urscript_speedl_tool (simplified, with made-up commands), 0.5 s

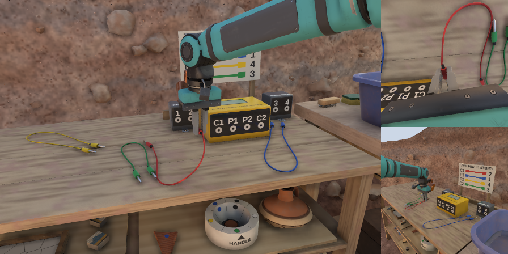R 14 266 690, -4 100 7, -94 -1 -33, 12. Camera 355, -2 35 94, 100 5 0

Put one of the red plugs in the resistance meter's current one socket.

speedl(in_tool([-0.023, -0.132, 0.061, 0.02, -0.01, 0.22]), a=5)
rq_move(255)
